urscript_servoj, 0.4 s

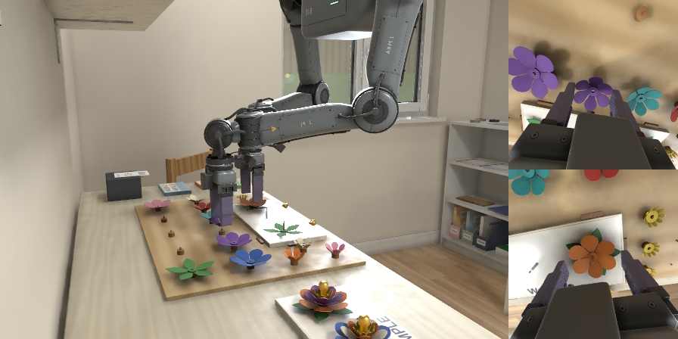R joints -21 12 -26 109 -18 -85 47, 246 -114 65, 0 0 -100, 0 -100 0, 86. L joints 1 -2 -33 84 16 -86 21, 382 38 55, 0 0 -100, 7 -100 0, 57. Torso joints 714. Base. Camera 657 1015 381, -34 -92 -20, -94 35 -1
servoj([-0.3605, 0.2135, -0.4565, 1.9062, -0.3225, -1.4894, 0.8195]) # right
rq_move(22) # right
servoj([0.0235, -0.0383, -0.5813, 1.4610, 0.2832, -1.4995, 0.3727]) # left
rq_move(100) # left
set_torso([0.714])
set_base([0.000, 0.000, 0.0000])

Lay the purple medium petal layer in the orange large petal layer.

servoj([-0.2975, 0.0835, -0.2649, 1.8675, -0.4272, -1.5616, 0.5941]) # right
servoj([0.0149, -0.0042, -0.6730, 1.5738, 0.2880, -1.5882, 0.3832]) # left
rq_move(101) # left
